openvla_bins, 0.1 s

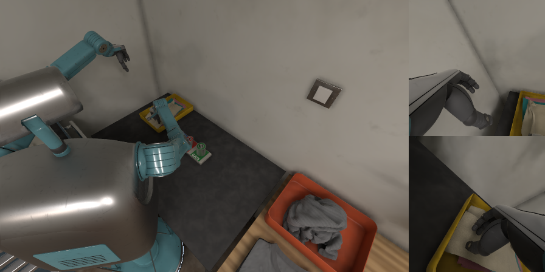R -306 -103 1234, 3 62 78, -59 -62 52, 27, tips 15 25 125, 21 67 125, 4 67 125. L -401 -373 982, 20 47 86, 20 84 -51, 67, tips 15 -6 124, 22 -88 125, 4 -88 125. Base. Camera 903, 1 -65 -76

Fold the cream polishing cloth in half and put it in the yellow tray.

126 124 125 128 128 128 70 127 129 128 128 128 128 128 128 128 128 128 128 128 128 128 178 128 128 128 128 128 128 128 128 128 128 128 128
